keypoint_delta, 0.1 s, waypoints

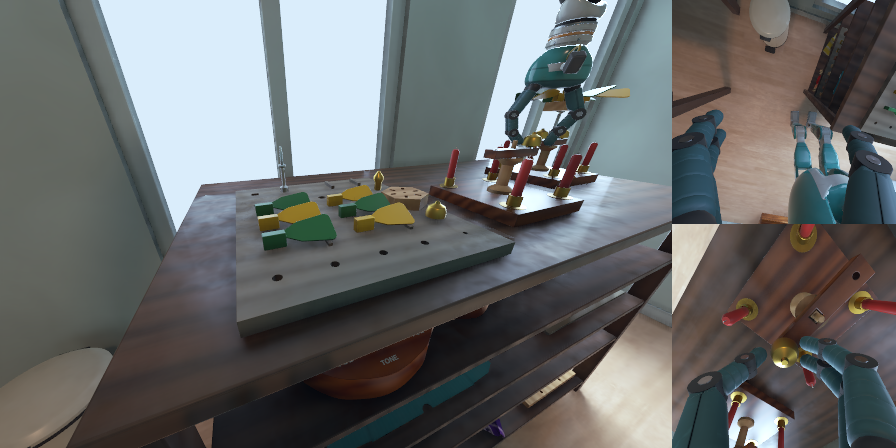R 406 33 492, 0 100 2, -92 0 39, 36, tips 0 -28 146, 12 25 146, -12 26 147. L -413 -130 74, 0 100 0, 82 0 57, 126, tips 0 75 145, 12 -74 147, -12 -74 147. Base. Head -35 25. Camera 169, 0 42 91, 100 0 0

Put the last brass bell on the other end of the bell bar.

R500500500504499498496499502t500499500i500502500m500502500 L500500500500500500500500500 B500500500 E501500
